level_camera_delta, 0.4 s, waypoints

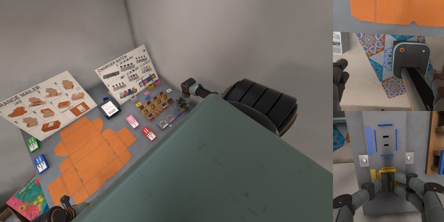R 123 773 497, -4 100 4, -69 -5 72, 19, tips 0 -19 146, 12 17 146, -12 17 146. L -333 676 -110, 0 100 0, 72 0 69, 126, tips 0 75 145, 12 -74 147, -12 -74 147. Base. Camera 816, 0 86 50, 100 0 0

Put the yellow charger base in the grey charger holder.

R500490500500500500525t500485500i500516500m500516500 L500500500 B500500500
